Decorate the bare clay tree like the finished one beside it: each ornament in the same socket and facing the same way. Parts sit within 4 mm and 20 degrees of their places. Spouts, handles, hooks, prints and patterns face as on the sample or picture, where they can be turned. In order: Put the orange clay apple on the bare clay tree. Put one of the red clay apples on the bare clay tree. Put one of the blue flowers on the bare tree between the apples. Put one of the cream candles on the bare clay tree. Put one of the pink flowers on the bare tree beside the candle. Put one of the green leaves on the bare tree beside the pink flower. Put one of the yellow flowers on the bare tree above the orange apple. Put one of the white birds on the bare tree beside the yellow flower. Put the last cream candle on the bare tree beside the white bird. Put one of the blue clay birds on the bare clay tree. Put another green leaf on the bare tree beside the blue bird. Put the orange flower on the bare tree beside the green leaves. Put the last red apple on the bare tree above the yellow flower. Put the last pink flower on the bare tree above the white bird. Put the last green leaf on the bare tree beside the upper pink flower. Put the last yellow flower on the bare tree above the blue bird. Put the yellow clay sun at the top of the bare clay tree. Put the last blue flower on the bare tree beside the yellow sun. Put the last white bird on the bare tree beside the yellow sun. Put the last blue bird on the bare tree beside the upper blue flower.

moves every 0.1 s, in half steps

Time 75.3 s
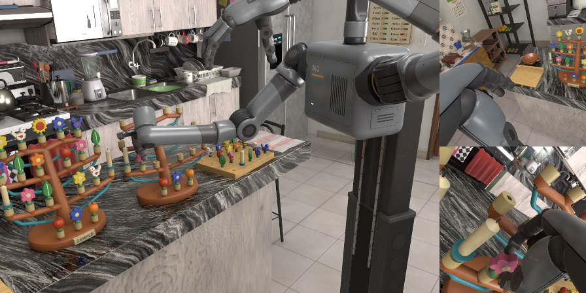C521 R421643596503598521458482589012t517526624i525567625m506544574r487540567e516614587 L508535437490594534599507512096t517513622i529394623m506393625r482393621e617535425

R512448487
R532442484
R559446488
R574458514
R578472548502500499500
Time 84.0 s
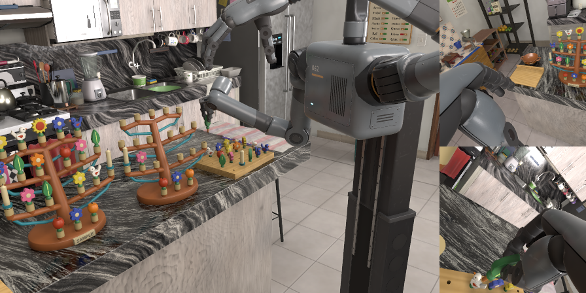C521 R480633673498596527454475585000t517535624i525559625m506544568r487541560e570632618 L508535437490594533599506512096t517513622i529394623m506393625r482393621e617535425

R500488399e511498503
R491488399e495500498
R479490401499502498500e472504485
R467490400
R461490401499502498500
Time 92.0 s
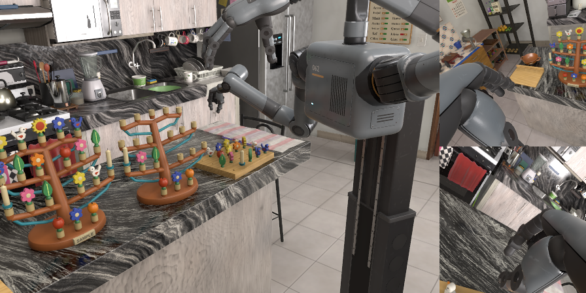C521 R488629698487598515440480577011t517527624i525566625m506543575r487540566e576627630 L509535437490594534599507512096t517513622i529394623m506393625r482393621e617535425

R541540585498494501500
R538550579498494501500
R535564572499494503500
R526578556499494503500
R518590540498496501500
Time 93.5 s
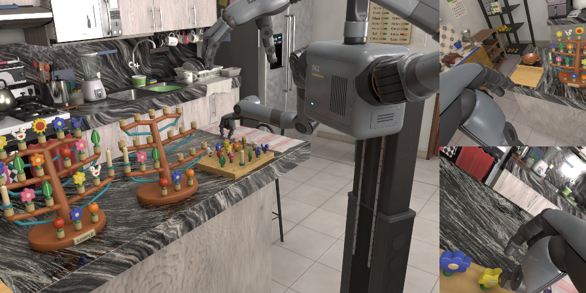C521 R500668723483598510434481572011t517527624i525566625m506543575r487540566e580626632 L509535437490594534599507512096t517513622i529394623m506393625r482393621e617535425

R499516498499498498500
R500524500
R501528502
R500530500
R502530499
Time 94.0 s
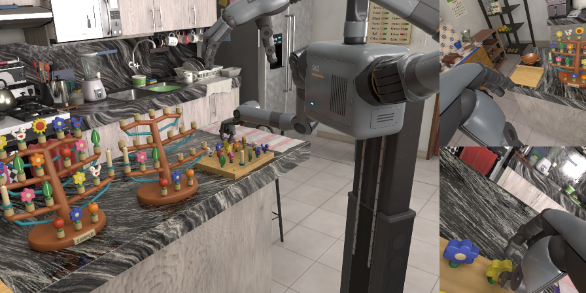C521 R500675723484598509433482572011t517527624i525566625m506543575r487540566e579626632 L509535437490594534599507512096t517513622i529394623m506393625r482393621e617535425

R502524499
R500518500
R500508500
hold
hold
Rt500506500i499493500
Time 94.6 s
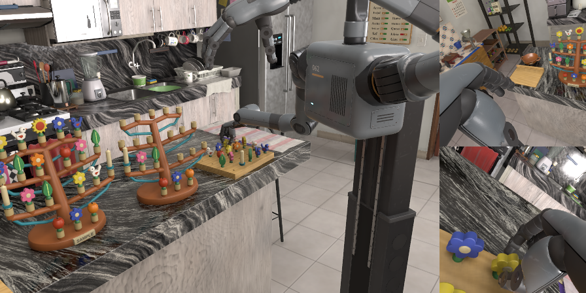C521 R500678723484598509433482572011t517527624i525566625m506543575r487540566e578626631 L509535437490594534599507512096t517513622i529394623m506393625r482393621e617535425

R500500500
Rt500506500i499492500
Ri499492499
Rt501504499i500494498m500500499
Rt501506498i499493497m500500497r500500497
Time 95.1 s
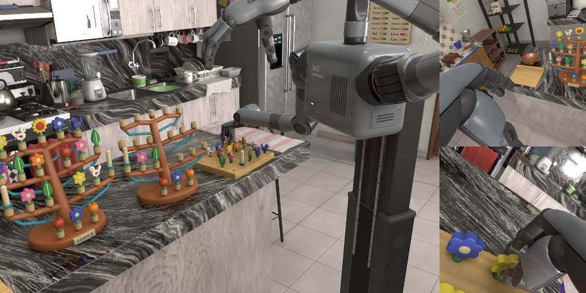C521 R500678723483598510433482572003t516531624i524558626m506543575r487540566e578626631 L509535437490594534599507512096t517513622i529394623m506393625r482393621e617535425

Ri500495498
Rm500500497r500500497
Rm500500497r500500497
hold
R500494500m500500497r500501498
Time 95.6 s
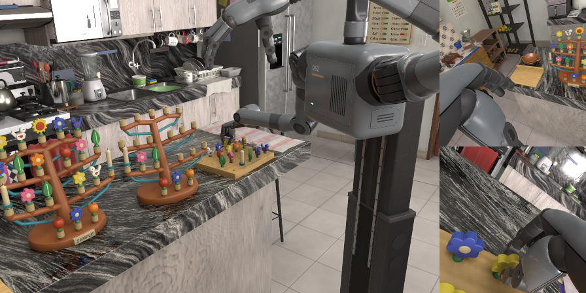C521 R500679723484598509433482572003t516532624i525559625m506544570r487540562e578626631 L509535437490594534599507512096t517513622i529394623m506393625r482393621e617535425

R500482500
R500466500
R500452500
R495438487500502500500
R485430463500504500500
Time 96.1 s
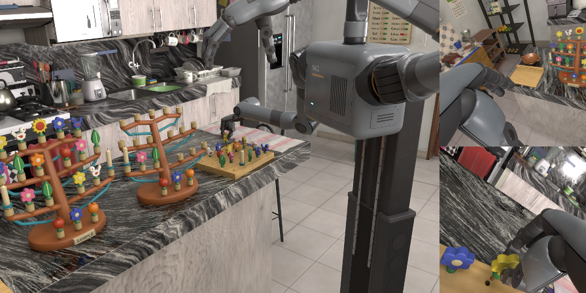C521 R500668722483598510433482572003t516532624i525559625m506544568r487541561e580626631 L509535438490594533599507512096t517513622i529394623m506393625r482393621e617535425

R474432441500504500500
R463440427500504500500
R455448420500506500500
R448454421498506501500
R447456422497506499500
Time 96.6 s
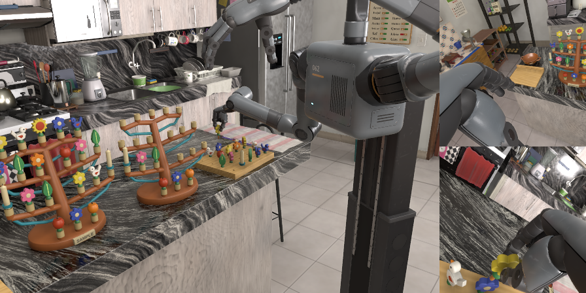C521 R490653703483598511437481575003t516532624i525559625m506544568r487541561e577630622 L509535437490594533599507512096t517513622i529394623m506393625r482393621e617535425

R445458423499506498500
R450458420500508500500
R461460414500508500500e480508474
R476460409500508500500e513500498
R495464406500506500500e540494516
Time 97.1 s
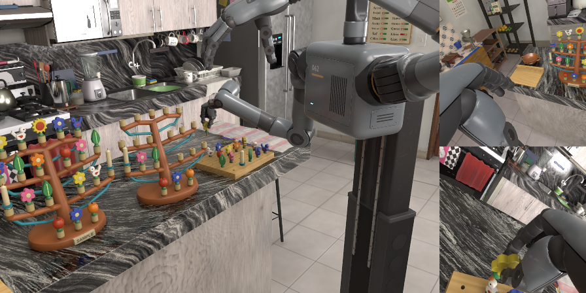C521 R478643683484598511442482579003t516532624i525559625m506544568r487541561e572633616 L508535437490594533599507512096t517513622i529394623m506393625r482393621e617535425

R510468405500506500500e549488526
R516470404497506499500e549484534
R507470404497506499500e524488526
R490470402499506498500e486500503
R476470405499506498500e456510484
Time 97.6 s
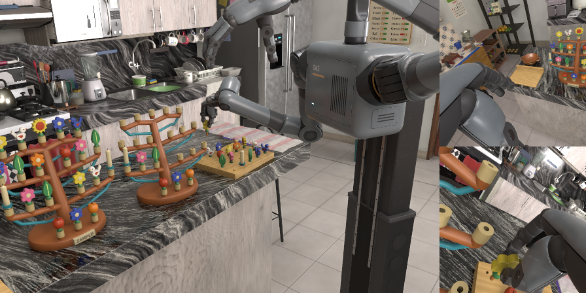C521 R480633657485598513447481583003t516532624i525559625m506544568r487541561e579631621 L509534438490594533599507512096t517513622i529394623m506393625r482393621e617535425

R469468404499506498500t503506499m500501499r500500499e442514478
R467470405499506498500e434512476
R468472406498508501500e430508473
R462478409498508501500
R451488413499506498500e424504452
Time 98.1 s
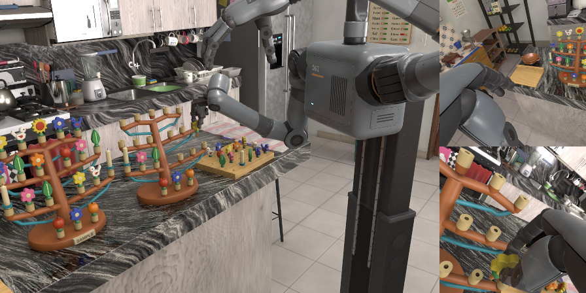C521 R471625629486598513454481587003t517531624i525559625m506545567r487541560e562633613 L509535437490594533599507512096t517513622i529394623m506393625r482393621e617535425

R441512438499504498500e438500453
R434542476500504500500e460496475
R439558509500504500500
R456556529
R473546532498502501500t500506498
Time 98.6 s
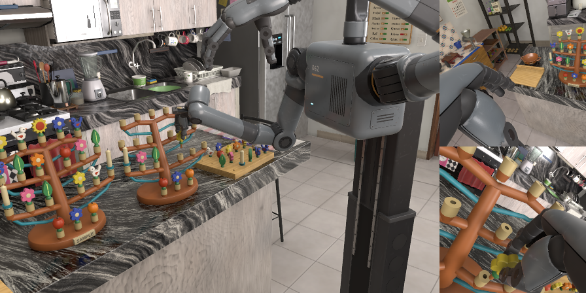C521 R456635623487598514457482588003t517531624i525559625m506545567r487541560e552633607 L508535437490594534599507512096t517513622i529394623m506393625r482393621e617535425

R488536524
R495524512
hold
hold
hold
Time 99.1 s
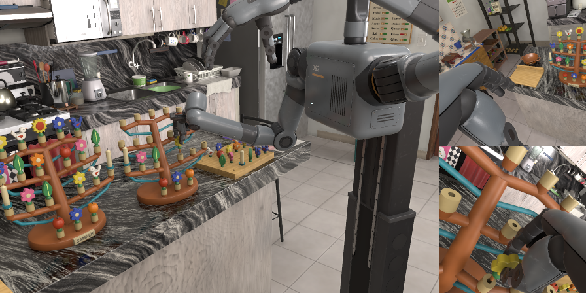C521 R454640626487598514458482589003t516532623i525559625m506545567r487541560e552633608 L509535437490594534599507512096t517513622i529394623m506393625r482393621e617535425

hold
R503502501
R503504501
R502506499
R502508499
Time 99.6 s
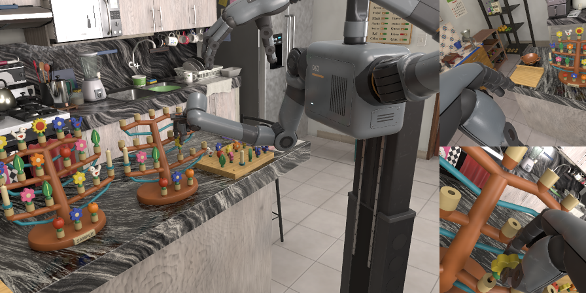C521 R454641626487598514458482589003t516532623i525559625m506545567r487541560e553633608 L509535437490594533599507512096t517513622i529394623m506393625r482393621e617535425

R500512500
R500516500
R500516500
R500516500
R500514500
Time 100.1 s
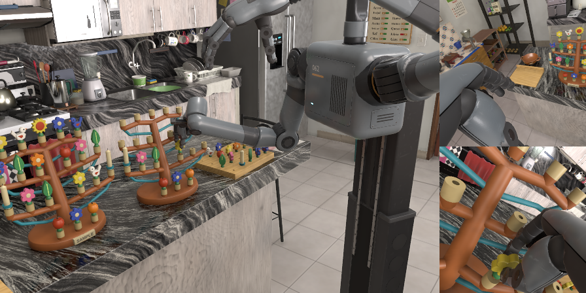C521 R454645626487598514458482589003t516532623i525559625m506545567r487541560e555633608 L508535437490594534599507512096t517513622i529394623m506393625r482393621e617535425

R500512500
hold
R500502500
hold
hold
Rt501503500i500497499
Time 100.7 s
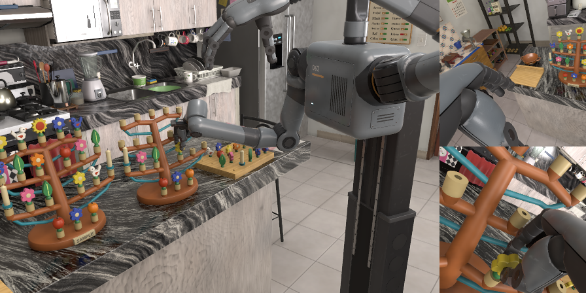C521 R454647626487598514458482589003t516532623i525559626m506545567r487541560e555633608 L509535437490594534599507512096t517513622i529394623m506393625r482393621e617535425

Rt500499500i500499500
R502502499i500501500
Rt500498500i500502500
Rt500498500i500502500
Rt500497500i500503500
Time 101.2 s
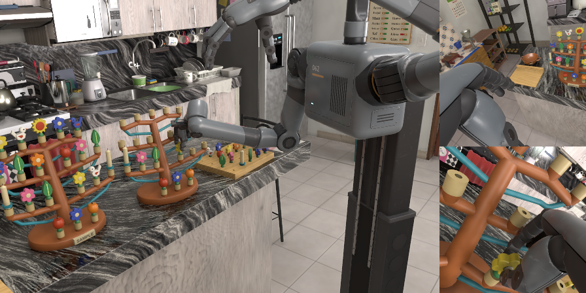C521 R454647626487598514458482589006t516530624i525561626m506545567r487541560e555633607 L509535437490594534599507512096t517513622i529394623m506393625r482393621e617535425

Rt501497500i501505500m500499503r500499503
Rt501499500m500499505r500499505
R500498500i500502499m500500506r500499505
Rr500500504
Rm500500503
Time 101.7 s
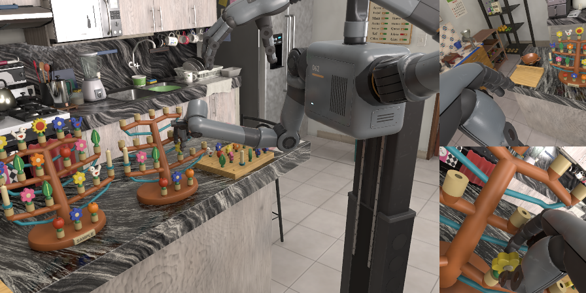C521 R454647626487598514458482589010t517528624i525565625m506544574r487540566e555633607 L509535437490594534599507512096t517513622i529394623m506393625r482393621e617535425

hold
R500492500
R502480499
R504466495
R511452490e488498504
R528446484500496500500
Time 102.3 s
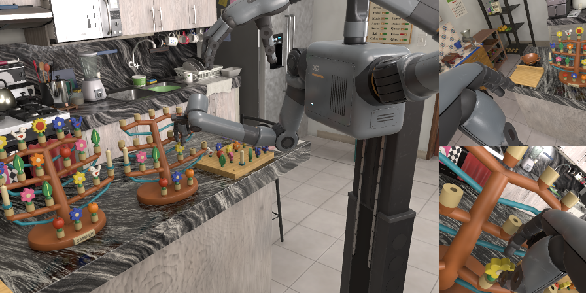C521 R455641625487598514458482589010t517528624i525565625m506544574r487540566e554633608 L508535437490594534599507512096t517513622i529394623m506393625r482393621e617535425

R553450477500490500500
R571470498500486500500e559504528
R575492538499482498500e585498548
R568510571499478498500e599490548
R558518587499476498500e601484545
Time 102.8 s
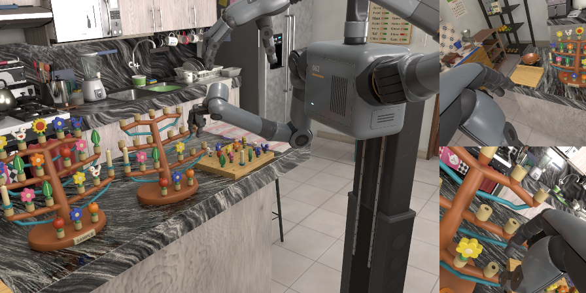C521 R472634630485598511445482582010t517528624i525565625m506544574r487540566e571633616 L509535437490594534599507512096t517513622i529394623m506393625r482393621e617535425

R549524592499476498500e597478540
R545524592499474498500e592470539
R542524591500474500500e584466536
R538522591500474500500e572462535
R524522595500476500500e550462540
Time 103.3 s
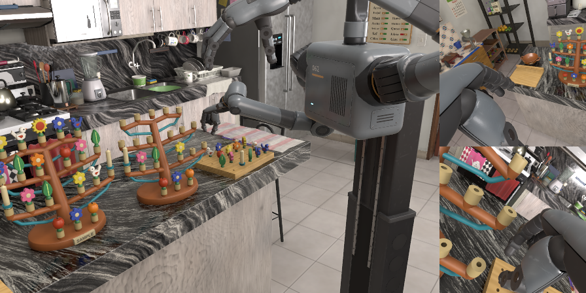C521 R484640655484599507427484567010t517528624i525565625m506544574r487540566e594625626 L508535437490594534599507512096t517513622i529394623m506393625r482393621e617535424

R506520600500478500500
R496520601500480500500
R492520603500480500500
R502522600501478497500
R521522593501476497500
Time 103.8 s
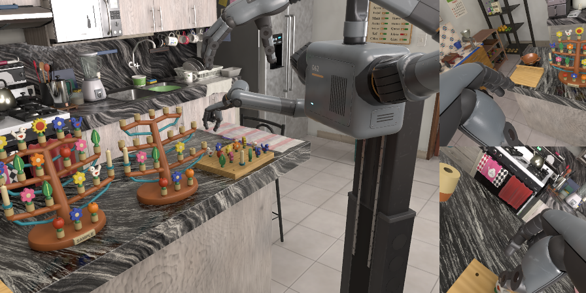C521 R484645679484599504416484552010t517528624i525565625m506544574r487540566e597615640 L508535438490594534599507512096t517513622i529394623m506393625r482393621e617535425

R545526583500472500500
R565530570500472500500
R577530562500472500500
R582530555500472500500e534456514
R584532549500474500500e520494492
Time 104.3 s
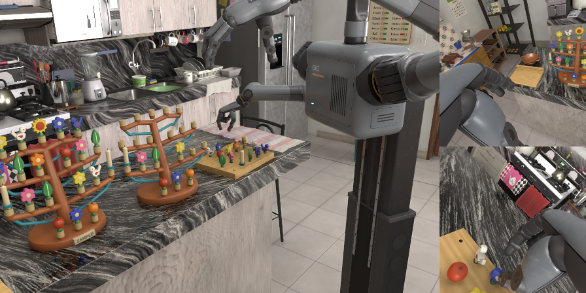C521 R499652700484599500405485529010t517528624i525565625m506544574r487540566e606600649 L509535437490594534599507512096t517513622i529394623m506393625r482393621e617535425

R585536544499474498500e512506487
R586536541499476498500
R585536539499478498500
R584538536499480498500
R575538532500484500500
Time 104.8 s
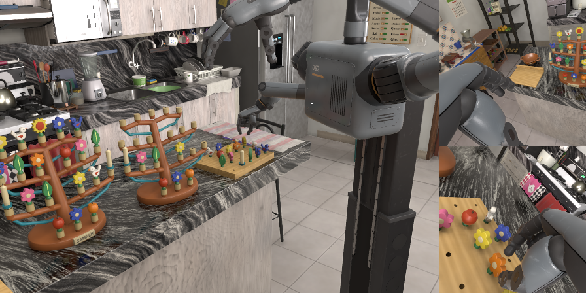C521 R524663712485599496401486506010t517528624i525565625m506544574r487540566e608600647 L509535437490594534599507512096t517513622i529394623m506393625r482393621e617535425

R559536524502490499500
R539534514
R519526506499498498500
R506512504
hold
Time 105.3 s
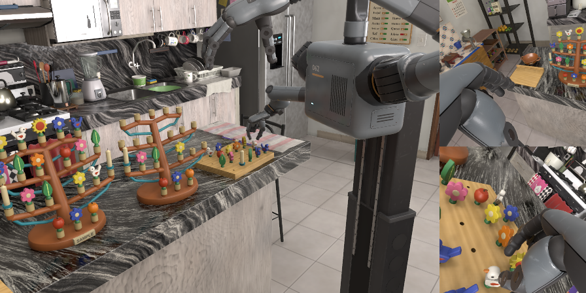C521 R533670716486599496401486501010t517528624i525565625m506544574r487540566e606602647 L509535437490594534599507512096t517513622i529394623m506393625r482393621e617535425

hold
R502500499
hold
Rt500498500i500502500
R500508500500498500500
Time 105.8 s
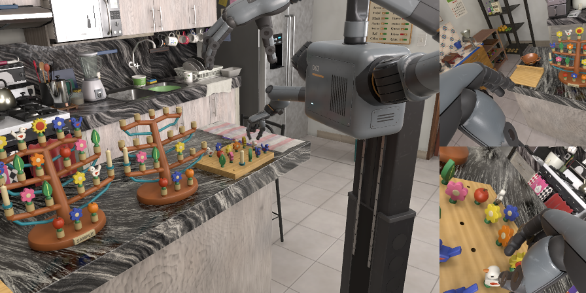C521 R534670716486599496401486501010t517527624i525566625m506544574r487540566e606602647 L509535437490594534599507512096t517513622i529394623m506393625r482393621e617535425

R503516501500494500500t500498500
R504522503500494500500
R502526504
R500530500
R500528500
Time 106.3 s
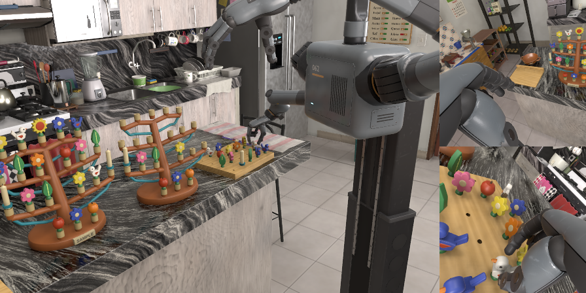C521 R534677716486599495401486498013t516526624i525567625m506544574r487540566e602604648 L509535438490594534599507512096t517513622i529394623m506393625r482393621e617535425

R500522500
R500516500
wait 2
R500500500
hold
Rt500504500i500498500
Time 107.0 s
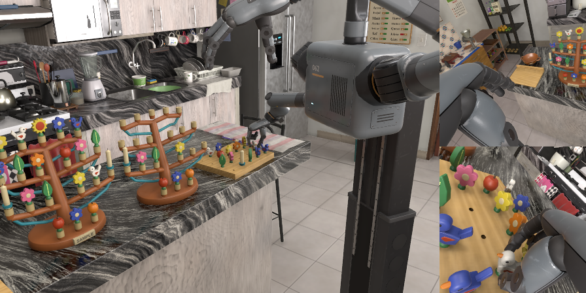C521 R534680716486599495401486498013t516526624i525567625m506544574r487540566e600605648 L509535437490594534599507512096t517513622i529394623m506393625r482393621e617535425

Rt500506500i499496500
hold
Rt500505500i499496500
Rt500504500i499496500
Rt500505500i499495500
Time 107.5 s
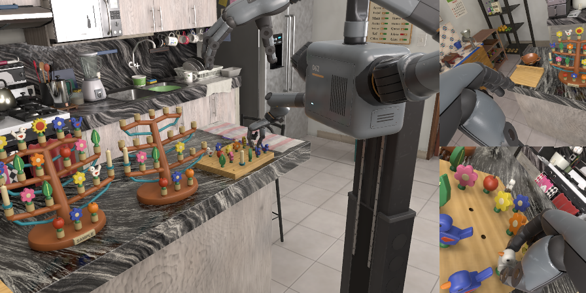C521 R534680716486599495401486498004t516532624i525562625m506544574r487540566e600605648 L509535437490594534599507512096t517513622i529394623m506393625r482393621e617535425

Rt501502499i500498499
Rt501505498i500496498m500500498r500500498
Rm500500497r500500497
Rt501506499i500494499m500500497
Rm500500497r500500497
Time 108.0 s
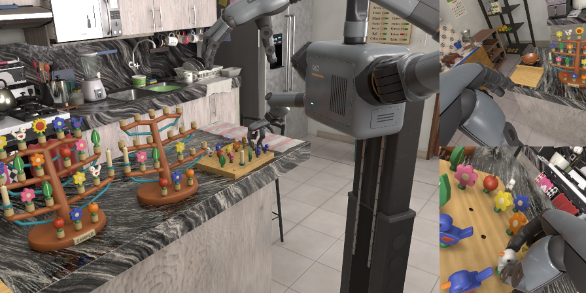C521 R534680716486599495401486498003t516533624i525561625m506544571r487540563e600605648 L509535437490594533599507512096t517513622i529394623m506393625r482393621e617535425

R500500500t501506499m500500497r500500497
R500498500m500500497
R500488500
R500474500m500500498r500501499
R500458500
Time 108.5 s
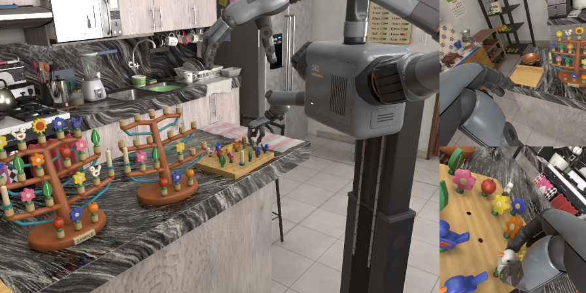C521 R534678716486599496401486498003t516533624i525561625m506544568r487541561e602605648 L508535438490594533599507512096t517513622i529394623m506393625r482393621e617535425

R497442499
R485426492500508500500
R465418484500518500500
R441426476500522500500e521500485
R420442471500524500500e503510489
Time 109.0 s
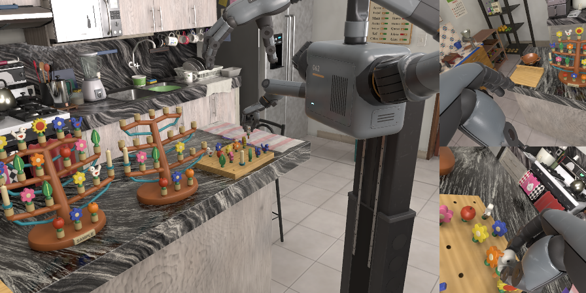C521 R525658713486599498402486511003t516533624i525561625m506544567r487541560e610600646 L509535437490594533599507512096t517513622i529394623m506393625r482393621e617535425

R407456471500526500500
R402464471500528500500
R401468470498530501500
R405470468500530500500
R408470457501532502500e452544493
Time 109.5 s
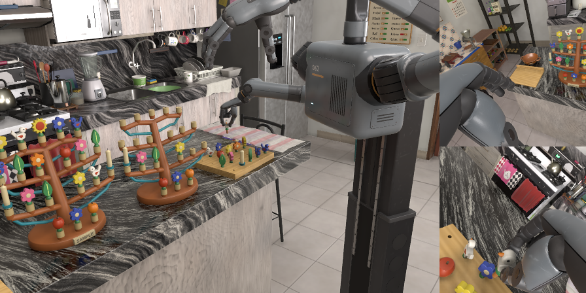C521 R501649705487599500407487534003t516533624i525561625m506544567r487541560e603604647 L508535438490594533599507512096t517513622i529394623m506393625r482393621e617535425

R414470445501534502500e447554480
R424472431500536500500
R438474419502536499500
R467478409501532502500
R492480401501528502500
